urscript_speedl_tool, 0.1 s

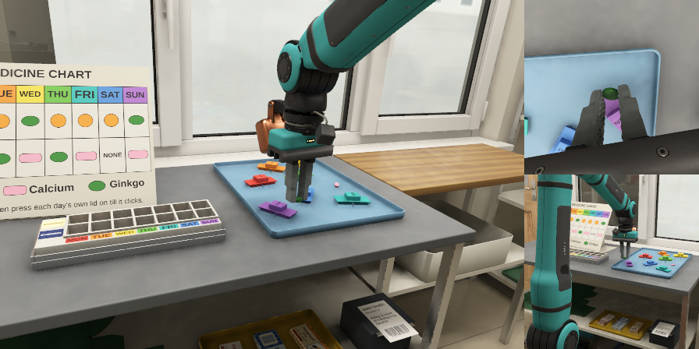R 77 262 637, 0 100 0, -85 0 -52, 16. Camera 331, 2 34 94, 100 -5 0

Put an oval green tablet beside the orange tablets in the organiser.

speedl(in_tool([-0.161, 0.211, 0.000, 0.02, 0.01, -0.42]), a=5)
rq_move(226)
